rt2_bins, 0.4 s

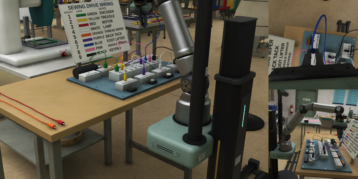R 571 -298 240, 9 -37 -92, -97 -23 -1, 13. Base. Camera -645 1133 539, 63 -70 -34, -74 -67 1

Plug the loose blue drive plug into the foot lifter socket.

0 134 93 72 92 122 133 255 128 128 128
